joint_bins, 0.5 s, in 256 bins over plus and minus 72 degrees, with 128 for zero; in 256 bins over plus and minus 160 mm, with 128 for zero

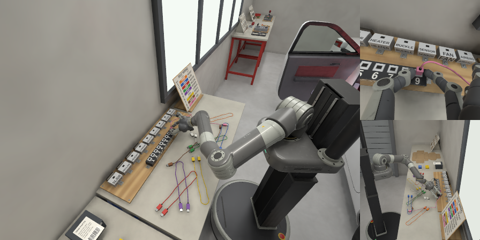R joints -36 108 -69 117 6 -72 -158, 624 -300 70, 69 -36 -63, -35 -93 14, 21, tips 0 -23 176, 30 122 159, 0 21 178, -30 124 158. Torso joints 892. Base. Camera 528 639 951, 4 -76 -65, -100 -4 -1

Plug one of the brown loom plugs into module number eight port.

120 125 124 147 128 113 137 39 128 127 128 128 128 128 128 128 128 128 128 128 129 128 128 128
